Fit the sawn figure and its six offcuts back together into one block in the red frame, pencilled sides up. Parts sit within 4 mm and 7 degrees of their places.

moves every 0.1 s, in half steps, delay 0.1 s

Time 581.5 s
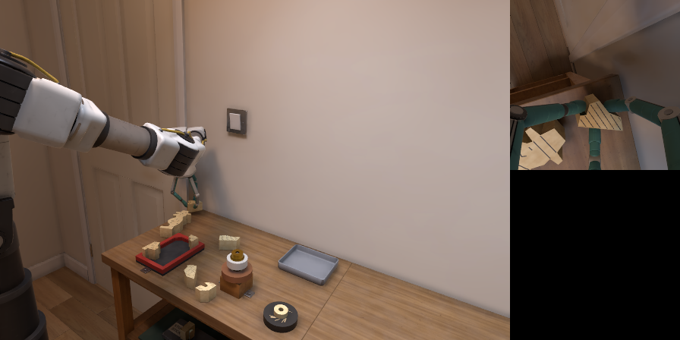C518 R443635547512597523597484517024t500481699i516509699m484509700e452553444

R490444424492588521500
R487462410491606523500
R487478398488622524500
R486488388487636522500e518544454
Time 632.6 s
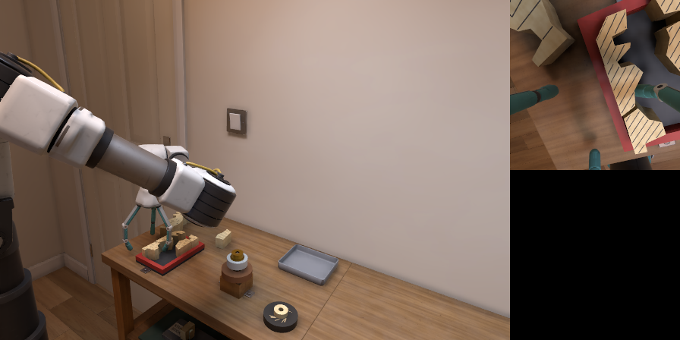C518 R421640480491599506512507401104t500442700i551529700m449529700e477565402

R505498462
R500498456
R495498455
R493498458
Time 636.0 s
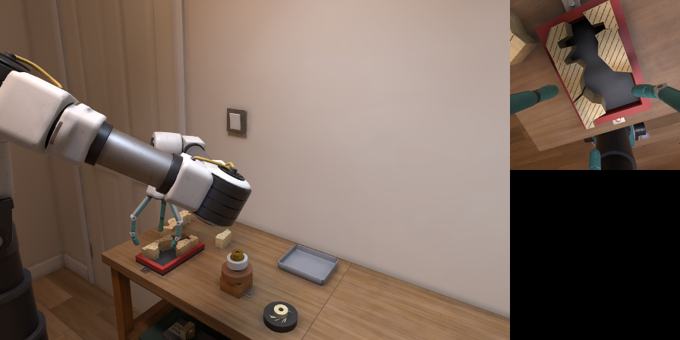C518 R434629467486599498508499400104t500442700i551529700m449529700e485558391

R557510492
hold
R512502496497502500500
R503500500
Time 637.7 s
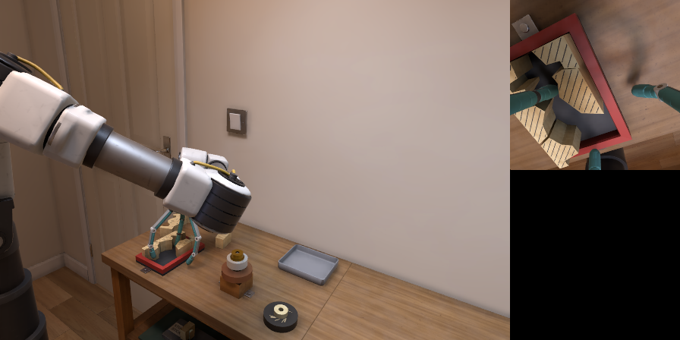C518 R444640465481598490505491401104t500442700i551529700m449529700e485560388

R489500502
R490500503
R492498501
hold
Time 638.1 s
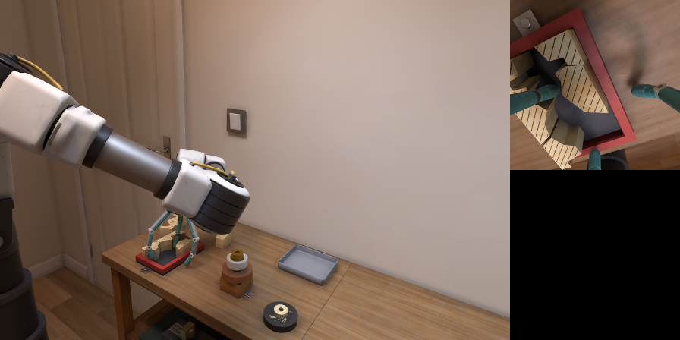C518 R442641466481598490505491401104t500442700i551529700m449529700e484561389

R494498498
hold
hold
R497498498
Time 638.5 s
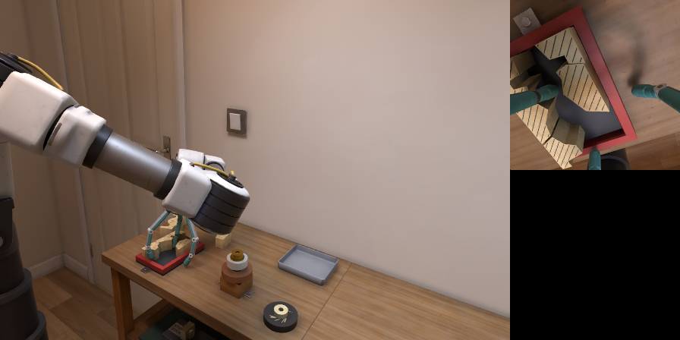C518 R442641465481598491505491400104t500442700i551529700m449529700e484561389

R501498498
R507498497
R514498500
R523498502
R523498502
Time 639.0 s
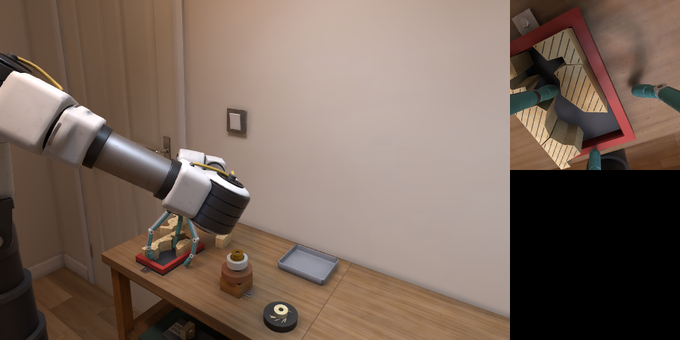C518 R443641465481598490505491401104t500442700i551529700m449529700e484561388

R519498501
R514498498
R510498497
R506498495
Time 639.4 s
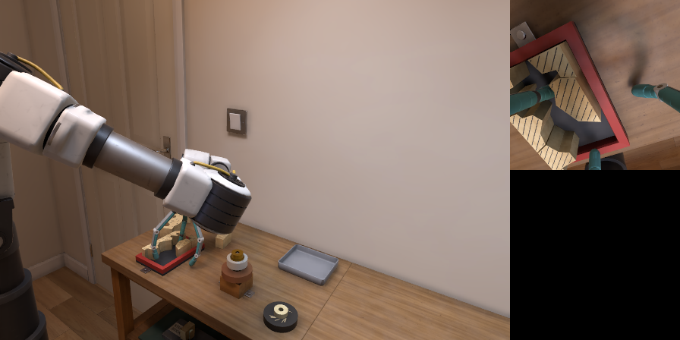C518 R446641465481598490505491401104t500442700i551529700m449529700e485560388

hold
R501498496
hold
hold
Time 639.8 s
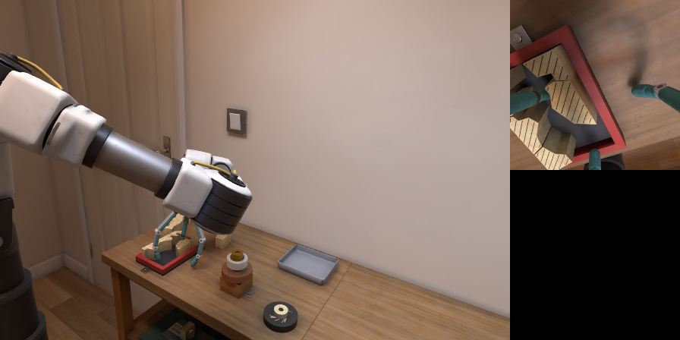C518 R447641465481598491505491401104t500442700i551529700m449529700e485560387

hold
R494498501
R490496503
R487492505
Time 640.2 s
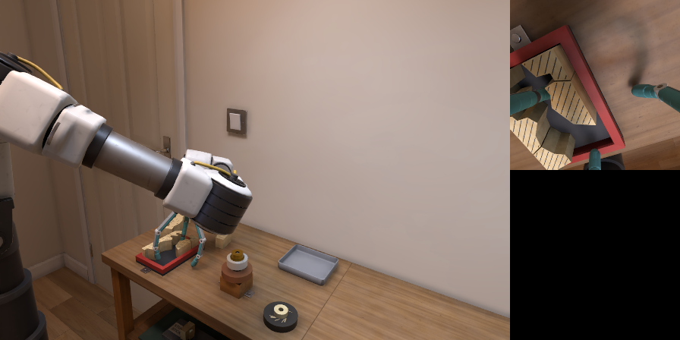C518 R447641465481598491505491401104t500442700i551529700m449529700e485560387

R484484506
R485472504
R488460504
R493450503
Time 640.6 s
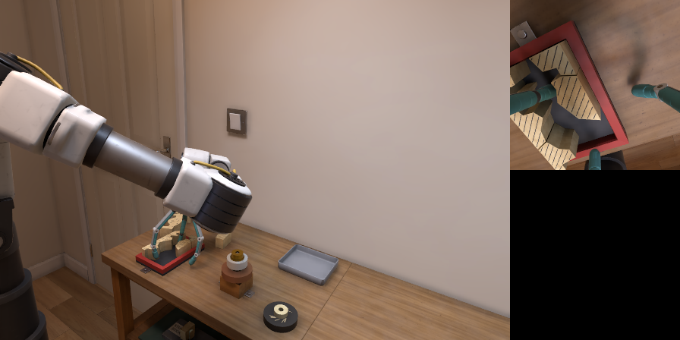C518 R446639465481598490505491401104t500442700i551529700m449529700e485560388

R496448502
R497454500
R498464499
R497476500
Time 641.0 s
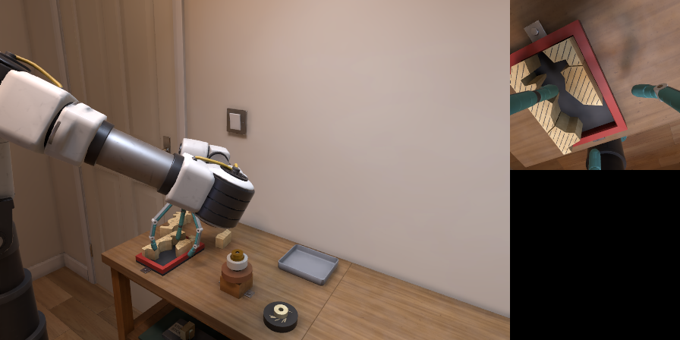C518 R445632466481598491505491400104t500442700i551529700m449529700e486557388

hold
hold
hold
hold
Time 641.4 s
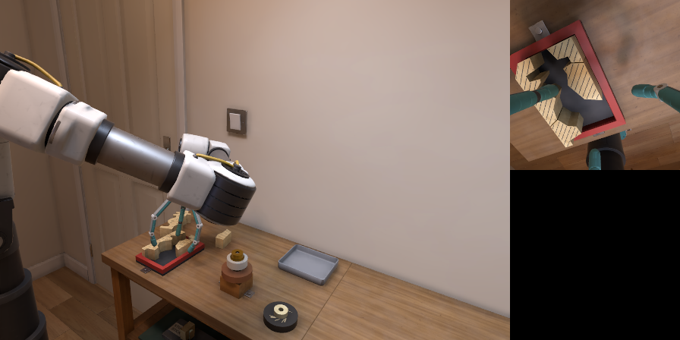C518 R445629466481598491505491401104t500442700i551529700m449529700e487556388

R512498511505494496500t500503500i498499500m502499500
R530496524510488493500t500508500i493496500m507496500
R561496545518476488500t500512500i490494500m510494500
R585498563527466482500t500512500i490494500m510494500
R608500579531458478500t500512500i490494500m510494500
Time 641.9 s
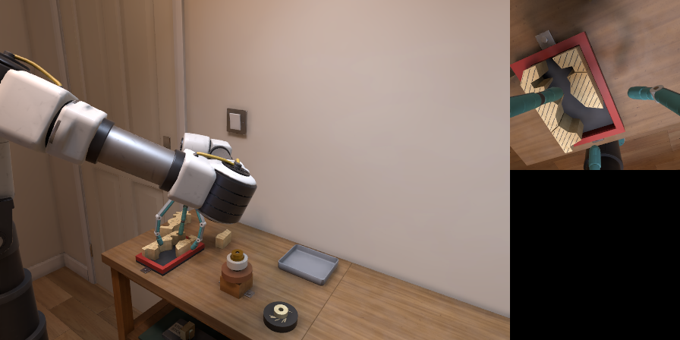C518 R449629469484599493510495401088t500450700i544525699m456525700e487555389

R621502585534454473500t500512500i490494500m511494500
R618504583532454471500t500512500i490494500m511494500
R605506577527458472500t500505500i496498500m505498500
R577506557521468478500t500504500i495498500m505497500
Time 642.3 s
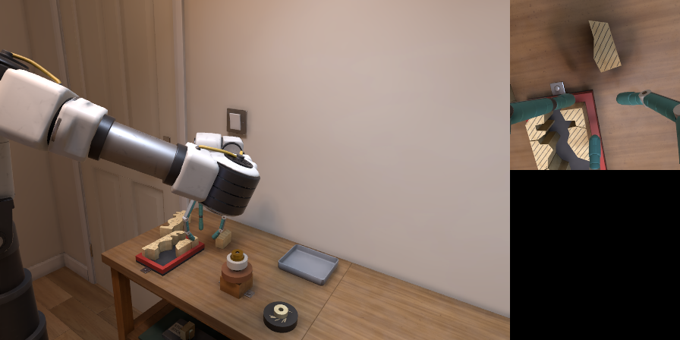C518 R467630482495600507532508406057t500467700i531518700m469517700e489551390

R549504537513480485500t500503499i496498499m504498499
R525502520t500508498i491495498m509495498
Rt500501500i499499500m501499500
R502498504502498497500t500497501m498501501
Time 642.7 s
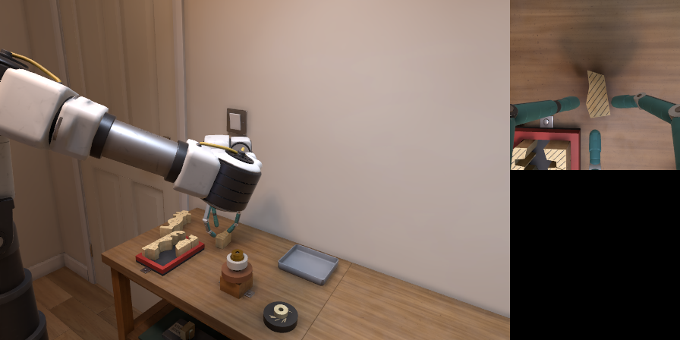C518 R477631490503599516546513412042t500473698i524514699m476514699e489550391

Rt500496501
hold
hold
R497506498
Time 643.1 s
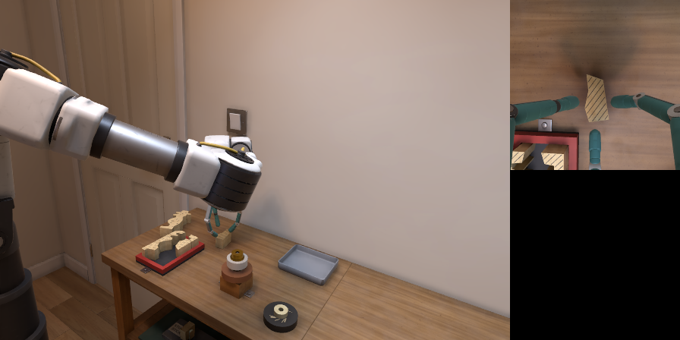C518 R478631490504598517547513413046t500470699i526515699m475515700e489550391

R497516498
R497530498
R496540499t500502500i498499500m502499500
R496540499t500503499i496498499m505497499
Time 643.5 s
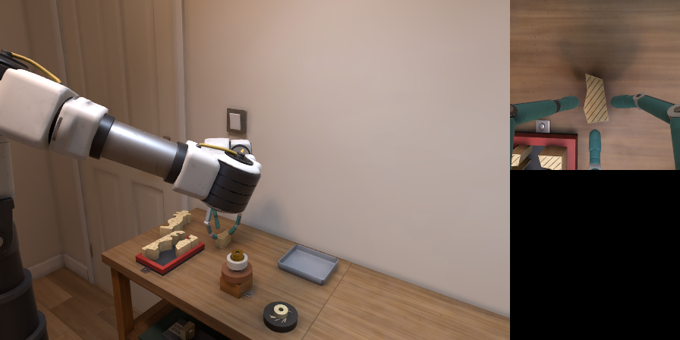C518 R478634490504598517547513412046t500470699i526515699m475515700e489551390

R497534500t500507499i491495498m509495498
R497520500t500501500i499500500m501499500
Rt500499501i502501501m497502501
Rt500498501i504502502
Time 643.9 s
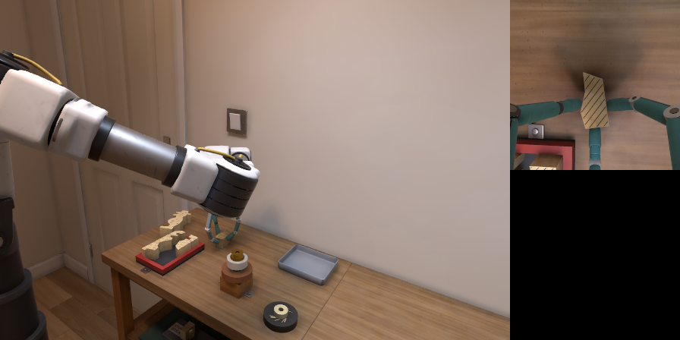C518 R478639490504598517547513413036t500474699i521512698m480512699e488553391

Rt500502501i499499501m502499501
Rt500505500i496497500m504498500
Rt500506500i495497500m505497500
Rt500506500i495497500m505497500
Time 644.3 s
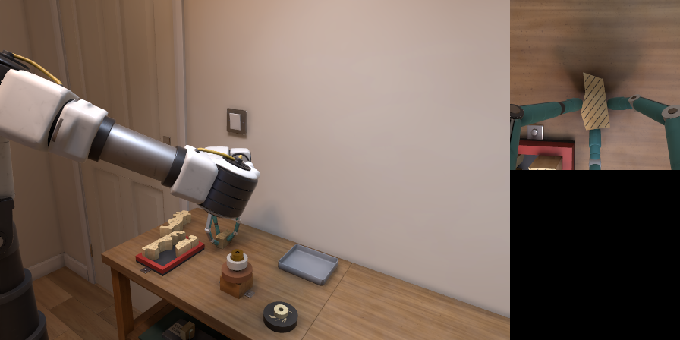C518 R478639490504598517547513413032t500478700i520512700m481511700e488554391

Rt500502499i498499499m502499499
Rt500506498i492495497m507496497
Rt500508497i490494496m509494496
hold
Ri491494497
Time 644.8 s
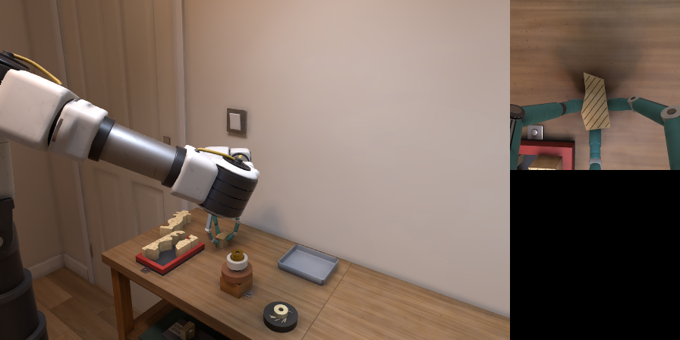C518 R478640490504598517547513413030t500479699i519512699m482511699e488554391

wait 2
R497488500
R494476498
R482458487500502500500
R464442472500504500500
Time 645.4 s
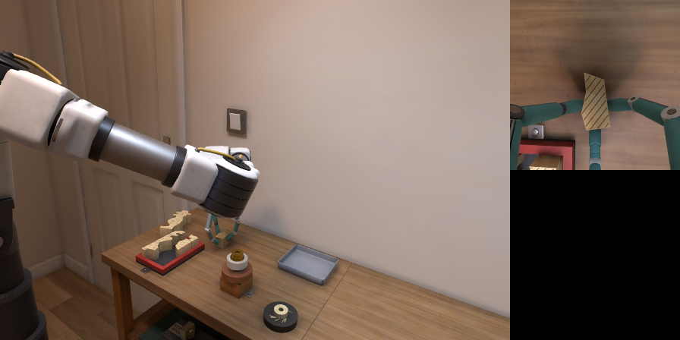C518 R478639490504598517547513413030t500479699i519512699m482511699e488553391

R437432451500508500500
R411430432500510500500i492493497m509496498
R386442412501512498500
R371456399501514498500
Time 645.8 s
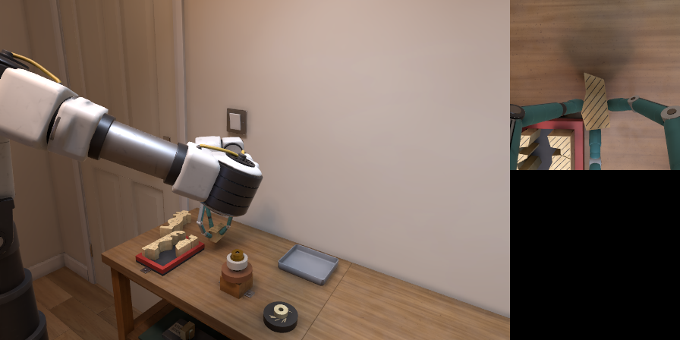C518 R469629483505598517543514411030t500479699i519511699m482511699e490550384

R362474393501514498500
R364486394501514498500
R377496403500514500500m507494497e495516472
R396504419500512500500e494516481
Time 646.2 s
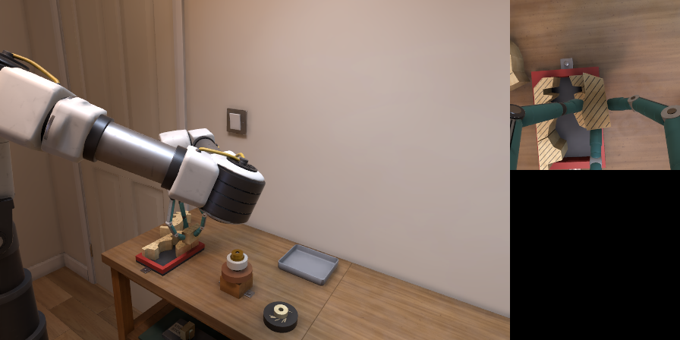C518 R452625469507598518538514408030t500479699i520511699m483511699e491551379

R424508441
R451510463
R472506480
hold
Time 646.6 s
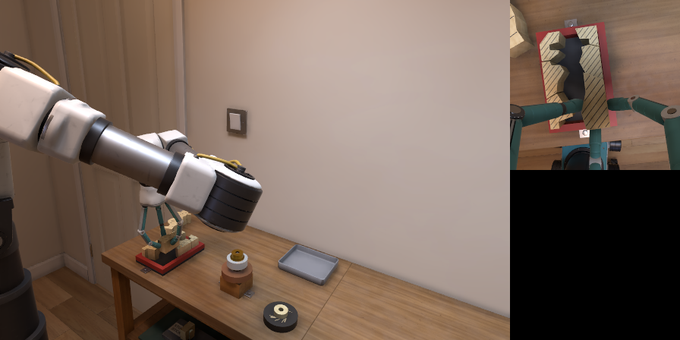C518 R438626458508598518533515407030t500478699i520511699m482511699e489554377

hold
hold
hold
hold
R497508500500504500500
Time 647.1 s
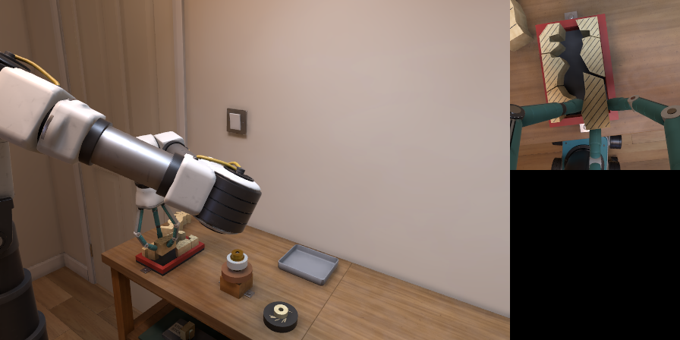C518 R437626457508598518533514407030t500478699i520511699m482511699e489554377

R497518500503506500500
R497528500
R497532500
R500534500500502500500
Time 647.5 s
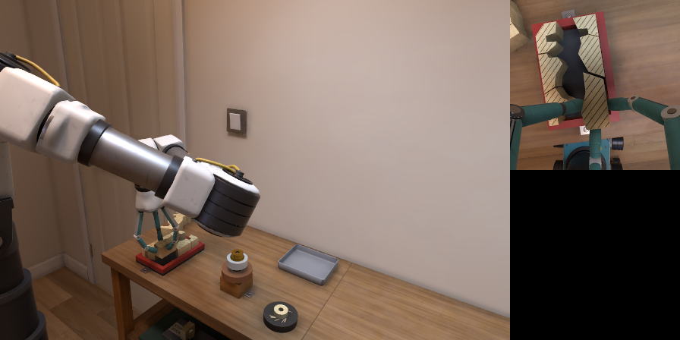C518 R437630457508598518530515406030t500478699i520511699m482511699e488556376

R502534501
R500532500
R498528499
R498522499
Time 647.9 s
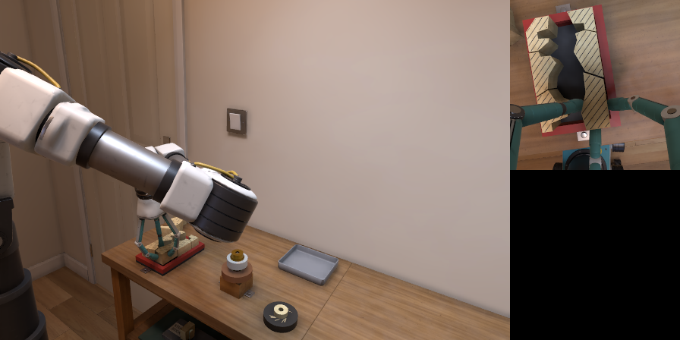C518 R438634458508598518530515406030t500478699i520511699m482511699e488557376

R498518499
R500514497
R498510499
hold
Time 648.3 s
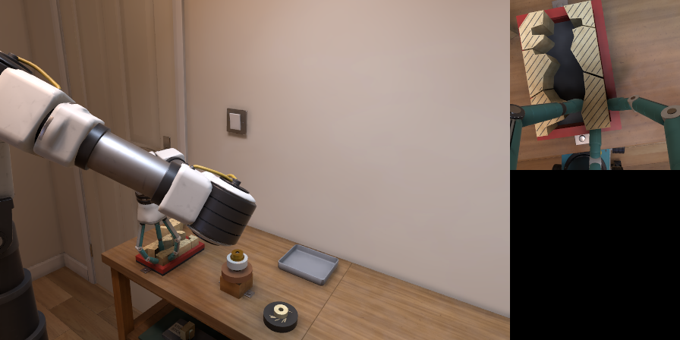C518 R438638457508598518530515406030t500478699i520511699m482510699e487559375

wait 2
Rt500505499i493496498m505497499
Rt500502500i498499500m502499500
Rt500499500i501500500m499500500
Rt500499500i501501500m499501500
Rt500498500i502501500m498501500
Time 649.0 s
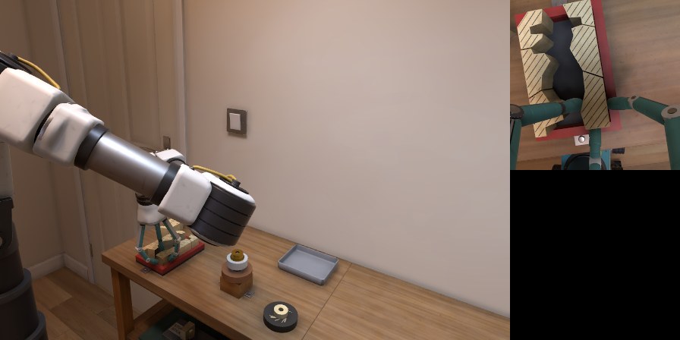C518 R438638457508598518530515406033t500476700i521512699m481511699e487559375

Rt500498500i502501500m498501500
Rt500495500i504502500m495503500
Rm493504500
Rm493504501
Ri501501500m494503501
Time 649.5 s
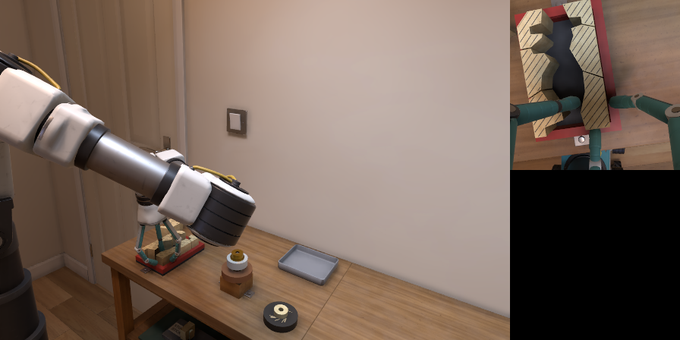C518 R438638457508598518530515406042t500471700i525514700m478513699e487559375

Rm495503501
Rm495503501
hold
Rm495502502
R498498499
R497488498
R497478498
R497460500
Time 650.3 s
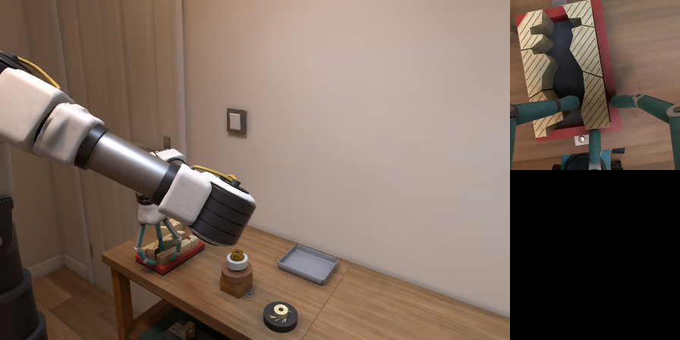C518 R438638457508598518530515406046t500471700i526515700m474515700e487559375

R498446506t500497500i502501500m499501500
R496440527497498500500t500492500i506504500m497502499
R494444554494496501500
R492460595490494503500
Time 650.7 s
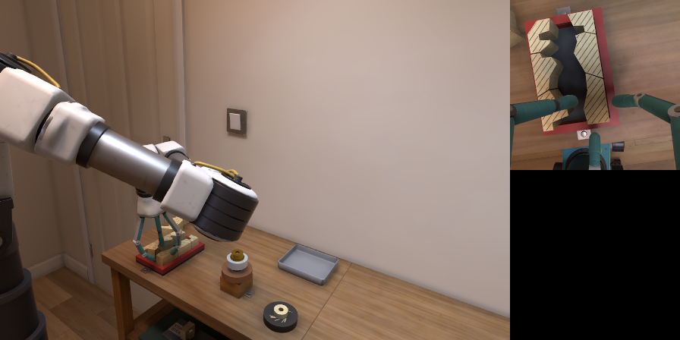C518 R438630459508598518530515406057t500465700i530517700m469518700e488556379

R489476630488492504500
R487488660485490504500i501500500
R486494679484490506500
R484498685484488506500
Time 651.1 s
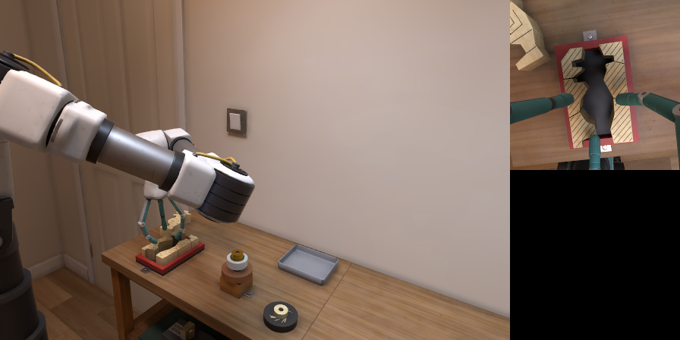C518 R437627474506599513533510406061t500463700i531518700m468518700e485556394

R484504682485488507500
R486514666487490505500
R488526641489492505500
R492530602493494503500
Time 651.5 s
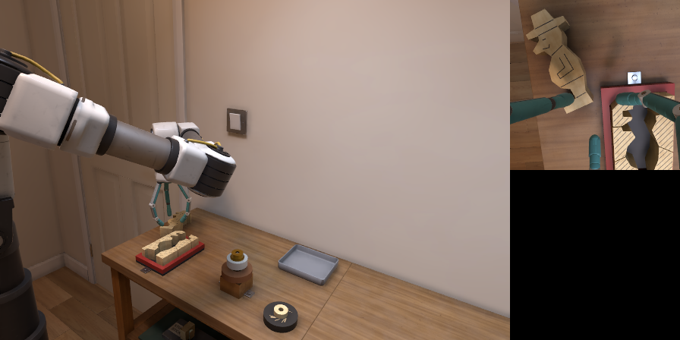C518 R435627501502600504539503408061t500463700i532518700m468518700e475555420

R495530563496496502500
R498522530
R499512512
hold
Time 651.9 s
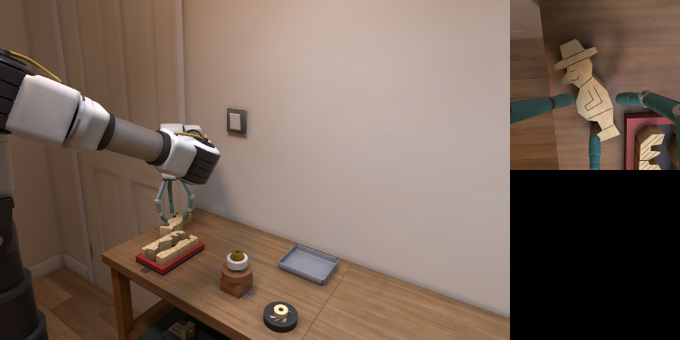C518 R434632514500600499541500409061t500463700i532518700m468518700e466554431

hold
hold
hold
R497504500
R497510500
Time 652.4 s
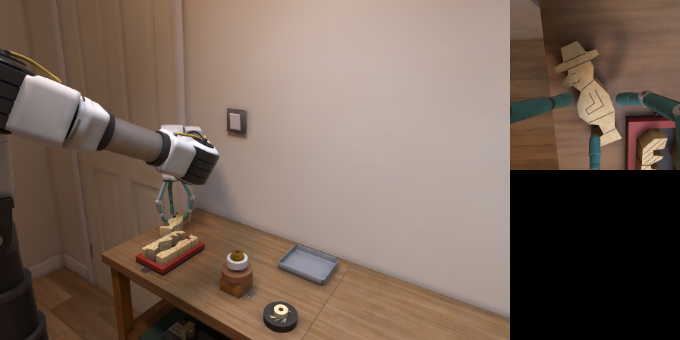C518 R434633514500600500541500409061t500463700i532518700m468518700e466554431

R496518502
R496522502t500503500i498499500m503499500
R497524500t500505499i494497499m506497499
R497520500t500502500i498499500m502499500
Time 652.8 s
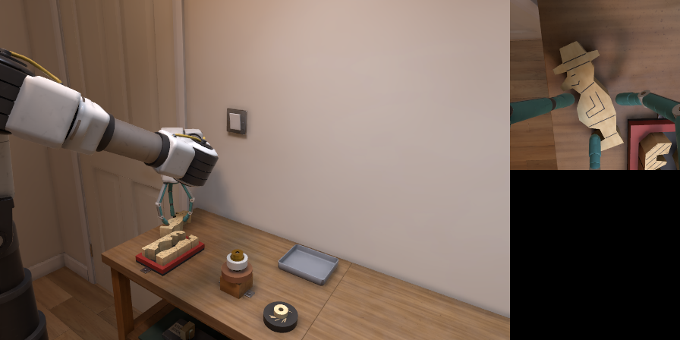C518 R434635515500600500541500409058t500465700i531518700m469518700e465555431

R498514499
hold
hold
Rt500503500i498499500m503498500
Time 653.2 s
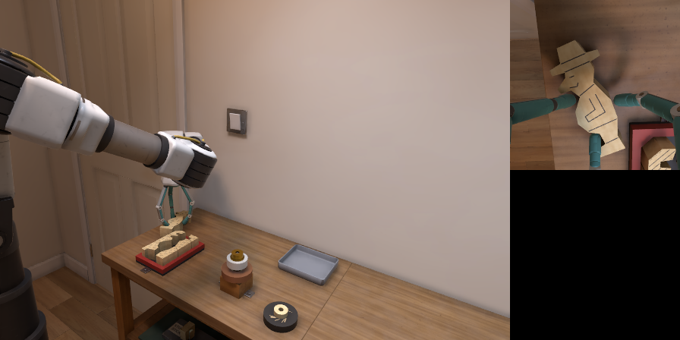C518 R434638515500600500541500409055t500466700i529517699m471517700e464556431

Rt500505500i496498500m504497500
Rt500505500i496498500m505497500
Rt500505500i496498500m505498500
R497498500t500504499i495497499m505497499
Rt500511497i485491496m514491496
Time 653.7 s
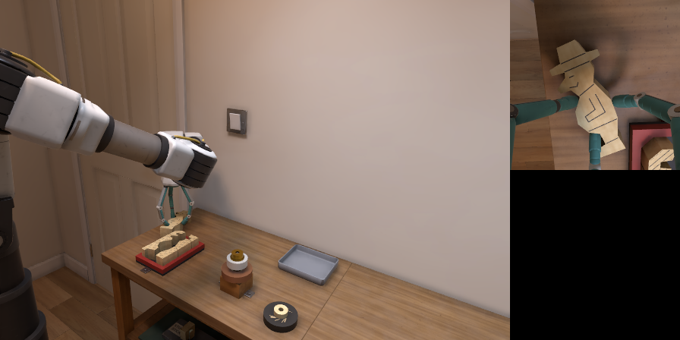C518 R434638514500600500541500409048t500470700i527516700m474515700e464556431

Rt500518495i476486492m523486492
Rt500519494i475485491m525485491
hold
hold
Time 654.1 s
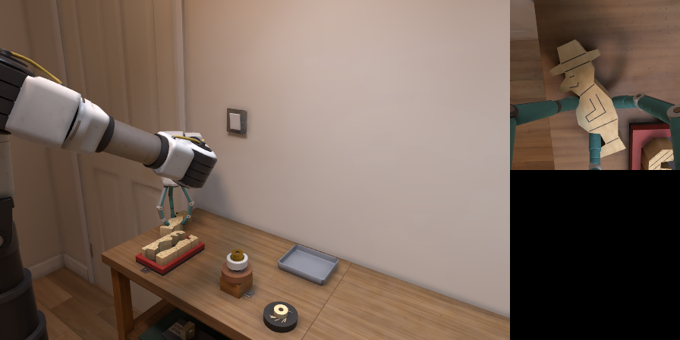C518 R434638515500600500541500409044t500472699i525515699m475514699e464556431

R497486500
R497472498
R498452486501502498500
R500436466501508498500
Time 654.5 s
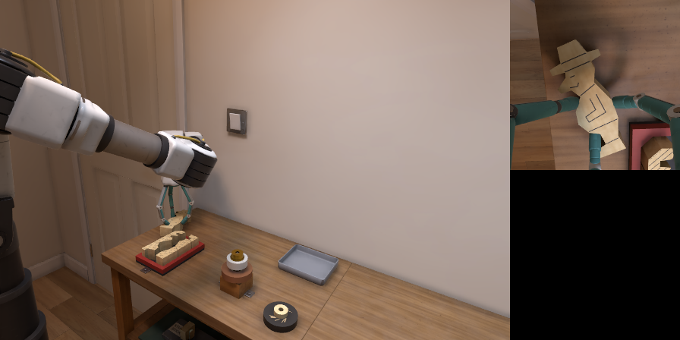C518 R434637515500600500541500409044t500472699i525515699m475514699e465556431

R503428426501516498500
R508428388500526500500
R510442350500536500500
R512460327499542502500
